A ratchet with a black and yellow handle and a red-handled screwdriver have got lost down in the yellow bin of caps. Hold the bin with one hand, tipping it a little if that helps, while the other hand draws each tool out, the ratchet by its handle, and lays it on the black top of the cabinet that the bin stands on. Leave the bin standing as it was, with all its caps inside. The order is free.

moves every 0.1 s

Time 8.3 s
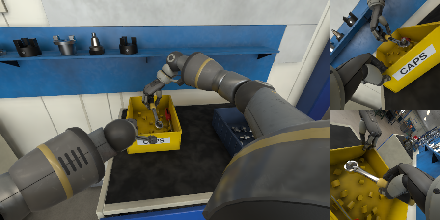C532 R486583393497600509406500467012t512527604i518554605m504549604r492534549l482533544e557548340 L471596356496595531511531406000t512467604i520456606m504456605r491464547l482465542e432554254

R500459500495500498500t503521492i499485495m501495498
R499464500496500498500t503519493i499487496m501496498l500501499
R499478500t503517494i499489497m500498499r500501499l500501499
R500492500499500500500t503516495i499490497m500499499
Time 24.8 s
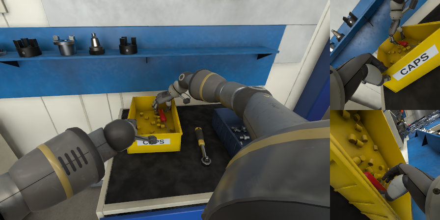C532 R495605415493596529401497487028t513520604i518560605m503562605r490562602l477564591e555553340 L471596356496595531511531406000t512467604i520457606m505456605r491464547l482465542e432554254

R503500498498493496500t499497501i500501500
R502502498498496498500
R501504500
R500507500
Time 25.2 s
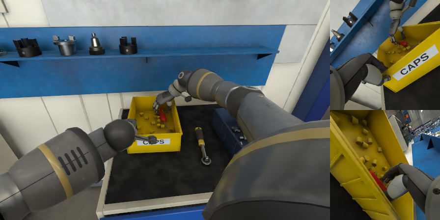C532 R496606414494596526402500480031t513518605i518561605m503561605r490562602l477564591e552553340 L471596356496595531511531406000t512467604i520457606m505456605r491464547l482465542e432554254

R500508500
R500508500
R500507500
R500504500
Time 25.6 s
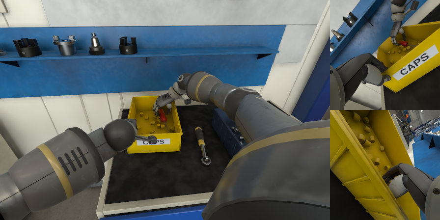C532 R496609414494596526402500480031t512518605i518561605m503561605r490562602l477564591e551555340 L471596356496595531511531406000t512467604i520457606m505456605r491464547l482465542e432554254

hold
R500500500
Rt500504500i500497500m500497500r500496500l500496500
Rt500505500i500496500m500495500r500495500l500494500
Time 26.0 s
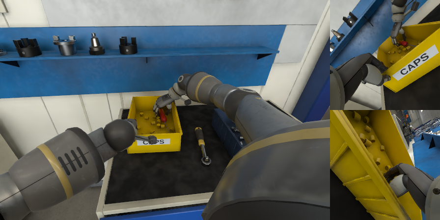C532 R496609414494596526402500480028t513519605i518560605m503560605r490560602l477562591e551555340 L471596356496595531511531406000t512467604i520457606m505456605r491464547l482465542e432554254

Rt500505500i500496500m500495500r500495500l500494500
Rt500505500i500496500m500495500r500495500l500495500
Rt500499500i500496500m500499500r500495500l500495500
Rt500506498i500498499m500499499r500499500
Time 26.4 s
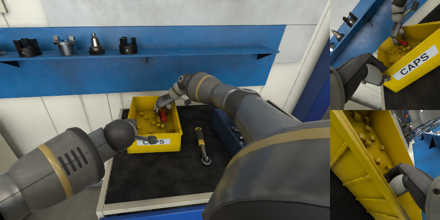C532 R496609414494596526402500480024t513520605i518556605m503556606r490555603l476555591e551555340 L471596356496595531511531406000t512467604i520457606m505456605r491464547l482465542e432554254

Rt501517495i500494498m500496498r500497499
Rt502527491i499490497m500494498r500496499
R500496500t502527490i499487496m500493497
R500488500i500486496m501492497
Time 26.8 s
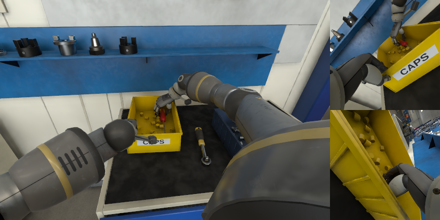C532 R496608414495597526402500480020t514524604i517557605m503556605r489555603l477553591e551554340 L471596356496595531511531406000t512467604i520457606m505456605r491464547l482465542e432554254

R500478500r501495498
R500470500
R500465500t500525490
R500463500501500500500e507483501
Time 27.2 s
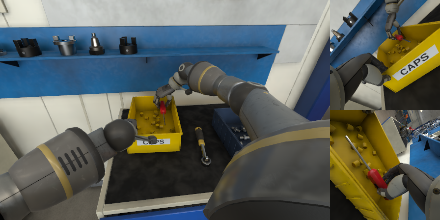C532 R496595414494596526402500480020t514524604i518557605m504556605r490555602l477553591e554550340 L471596356496595531511531406000t512467604i520457606m505456605r491464547l482465542e432554254

R500464500
R500466500
R500475500
hold
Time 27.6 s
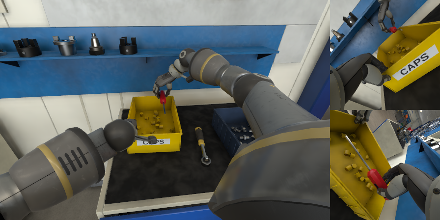C532 R496583414494596527402500480020t514524604i518557605m504556605r490555602l477553591e555545341 L471596356496595531511531406000t512467604i520457606m505456605r491464547l482465542e432554254

R500498500
hold
hold
R512499502500504500500t499525490r500496499
R525498504500508500500
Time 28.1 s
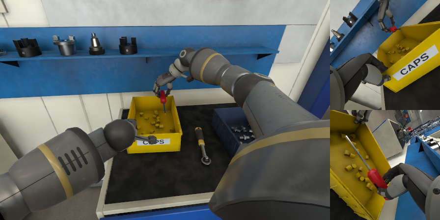C532 R496583414495596527402500480020t514524604i518557605m504556605r490555602l477553591e556545341 L471596356496595531511531406000t512467604i520457606m505456605r491464547l482465542e432554254

R538496506499512500500
R544496508499515500500
R549496509499517500500
R551498509499517500500 Lt505470484m499515490
